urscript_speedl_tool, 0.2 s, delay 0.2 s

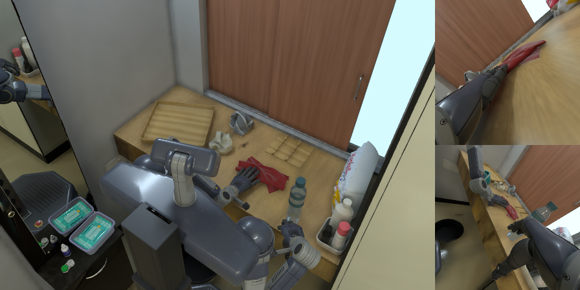R 233 1303 758, -3 98 21, -11 -21 97, 96, tips 15 -12 123, 21 105 125, 4 106 125, -13 107 122, -28 104 102. L 123 1481 1144, 27 88 38, -51 47 -72, 30, tips 55 -104 74, 27 -145 95, 4 -153 102, -18 -145 97, -40 -123 85. Base. Camera 2235, -1 72 70, 100 1 0

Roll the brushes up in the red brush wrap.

speedl(in_tool([0.000, 0.000, 0.000, 0.00, 0.00, 0.00]), a=5) # right
rq_move(0) # right
set_thumb([0.000, 0.000, 0.000]) # right
set_index([0.000, 0.000, 0.000]) # right
set_middle([0.000, 0.000, 0.000]) # right
set_ring([0.000, 0.000, 0.000]) # right
set_little([0.000, 0.000, 0.000]) # right
speedl(in_tool([0.001, -0.027, 0.013, 0.00, 0.00, 0.00]), a=5) # left
rq_move(175) # left
set_thumb([0.000, 0.000, 0.000]) # left
set_index([0.000, 0.000, 0.000]) # left
set_middle([0.000, 0.000, 0.000]) # left
set_ring([0.000, 0.000, 0.000]) # left
set_little([0.000, 0.000, 0.000]) # left
set_base([0.000, 0.000, 0.00])
